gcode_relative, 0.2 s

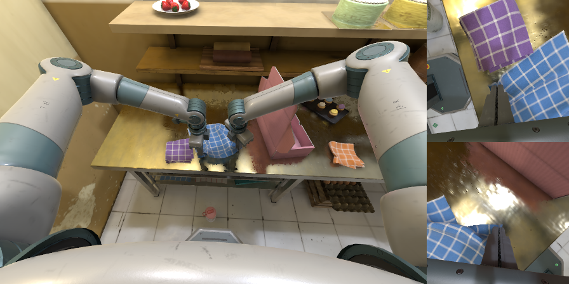R 561 -100 41, 12 -14 -98, -79 -61 -1, 2. L 516 83 44, 0 0 -100, 100 -8 0, 2. Base. Head 3 54. Camera 129 3 676, 58 3 -82, 5 -100 0

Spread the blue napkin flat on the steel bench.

T1 G91 G1 X-2.2 Y-1.6 Z17.1 A-0.3 B0.2 C-4.2 S0.0
T2 G91 G1 X2.8 Y2.0 Z15.9 A0.0 B0.1 C2.1 S0.0
